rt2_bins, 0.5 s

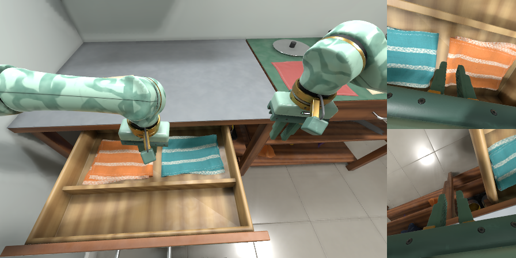R 465 -243 831, 0 0 -100, 18 98 0, 18. L 470 116 761, 0 16 -99, 1 99 16, 18. Base. Head -3 52. Camera 241 -4 1158, 61 -3 -79, -5 -100 0

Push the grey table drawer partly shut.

0 128 128 128 128 128 128 212 83 133 134 103 128 128 212 128 128 128 128 128
